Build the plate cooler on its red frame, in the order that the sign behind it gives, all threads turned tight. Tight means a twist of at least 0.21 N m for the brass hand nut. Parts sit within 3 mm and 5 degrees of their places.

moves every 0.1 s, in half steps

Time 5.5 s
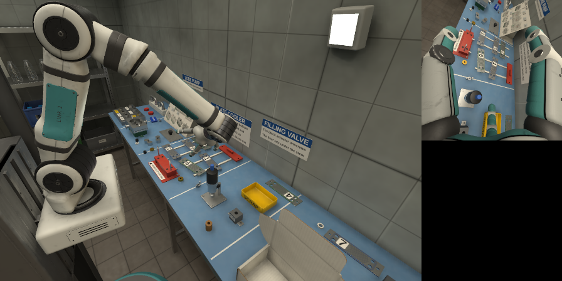C531 R487600433470552580595526519158t500410647i585472647m553573647r447573647l415472647e426506369

R498498499
Ri502499499l498499499
Ri510497495l490497495
R498498496i519494489l481494489
Ri518494489l482494489
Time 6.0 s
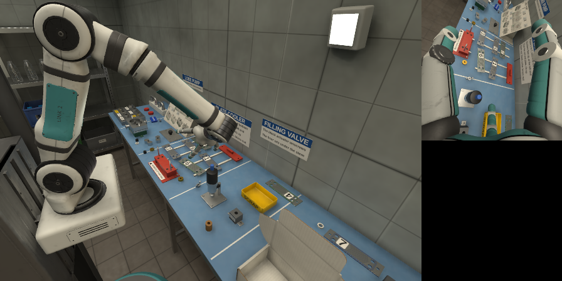C531 R487600433470552580595526519158t500410647i598468640m553573647r447573647l402468640e426506369

Ri516495489l484495489
Ri512496491l488496491
Ri507498494l493498494
Ri504499496l496499496
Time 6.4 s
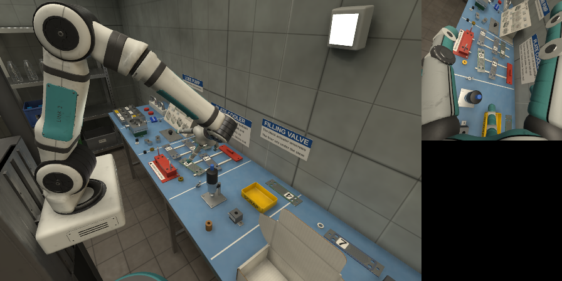C531 R487600433470552580595526519158t500410647i611464631m553573647r447573647l389464631e426506369

hold
B501504500
B504514500
B508527500
